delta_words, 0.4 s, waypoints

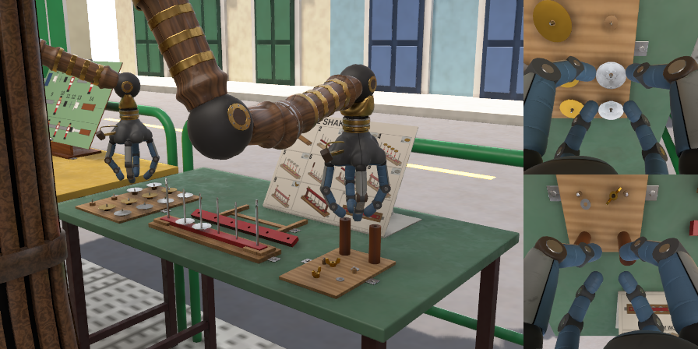R 201 407 1291, 0 100 0, -4 0 100, 39, tips 0 -30 179, 29 0 179, 0 29 179, -29 0 179. L -418 454 1856, 0 100 0, -100 0 -5, 60, tips 0 40 179, 39 0 179, 0 -39 179, -40 0 179. Base. Camera 520, 0 24 97, 100 2 0

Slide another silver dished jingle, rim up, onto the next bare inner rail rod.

R right 0 tipaway 0 open 1t500500500i500500500m500500500r500500500 L down 44 away 1 open 1t500500500i500500500m500500500r500500500 B500500500
